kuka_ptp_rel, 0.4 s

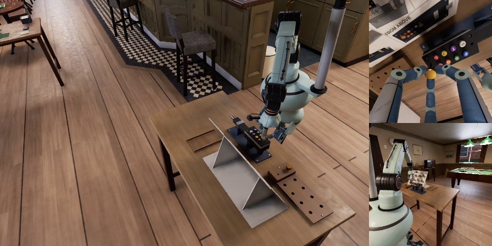R joints -39 33 85 -6 55 -166, 428 354 155, 1 0 -100, -88 -47 -1, 20, tips 0 -18 146, 16 10 146, -16 9 146. Torso joints 277. Base. Camera 1092 913 1003, -30 -68 -67, -88 47 -8

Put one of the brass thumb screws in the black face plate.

PTP_REL {A1 0.13, A2 1.16, A3 0.68, A4 -0.13, A5 -1.85, A6 0.10}
GRIP(5.9)
